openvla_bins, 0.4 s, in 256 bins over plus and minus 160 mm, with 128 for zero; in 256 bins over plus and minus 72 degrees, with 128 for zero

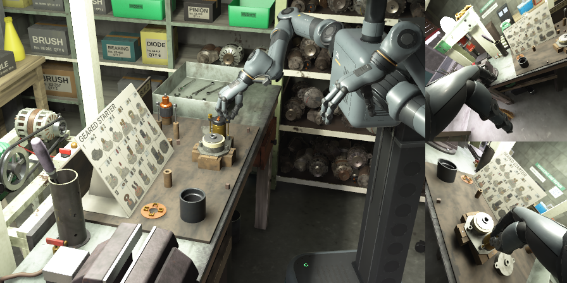R 62 -91 1949, -3 88 48, -95 12 -29, 1, tips 19 40 122, 24 52 122, 6 62 124, -13 42 57. L 334 -70 1331, 1 87 49, 100 -5 7, 96, tips 17 13 122, 29 -106 123, 6 -107 125, -18 -107 121. Base. Camera 1848, -1 -87 -49

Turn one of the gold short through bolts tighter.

127 128 128 127 136 132 0 126 120 132 128 128 129 128 134 131 128 128 128 128 128 128 128 128 128 255 128 128 128 128 128 128 128 128 128 128 128 128 128 128 128
